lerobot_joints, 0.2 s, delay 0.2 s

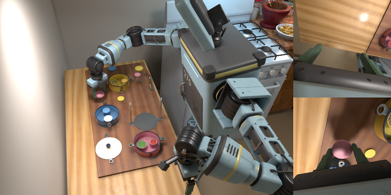R joints 83 44 -83 82 79 -83 95, 522 -294 83, 1 0 -100, -84 -55 -1, 55. L joints 107 92 -83 130 100 -102 39, 277 420 266, -1 0 -100, 0 -100 0, 110. Torso joints 511. Base. Camera 513 839 1097, -17 -70 -69, -97 23 0
{"right_j1.pos": 82.7, "right_j2.pos": 43.5, "right_j3.pos": -83.3, "right_j4.pos": 81.8, "right_j5.pos": 78.6, "right_j6.pos": -83.0, "right_j7.pos": 95.0, "right_grip.pos": 50, "left_j1.pos": 107.3, "left_j2.pos": 92.2, "left_j3.pos": -83.4, "left_j4.pos": 130.3, "left_j5.pos": 99.6, "left_j6.pos": -101.9, "left_j7.pos": 38.9, "left_grip.pos": 100, "t1.pos": 510.6, "forward.pos": 0.0, "left.pos": 0.0, "turn_left.pos": 0.0}

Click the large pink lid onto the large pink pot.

{"right_j1.pos": 84.2, "right_j2.pos": 32.6, "right_j3.pos": -85.2, "right_j4.pos": 85.6, "right_j5.pos": 77.5, "right_j6.pos": -85.3, "right_j7.pos": 90.3, "right_grip.pos": 42, "left_j1.pos": 107.3, "left_j2.pos": 92.2, "left_j3.pos": -83.4, "left_j4.pos": 130.3, "left_j5.pos": 99.6, "left_j6.pos": -101.8, "left_j7.pos": 38.8, "left_grip.pos": 100, "t1.pos": 510.6, "forward.pos": -0.2, "left.pos": 0.0, "turn_left.pos": 0.0}
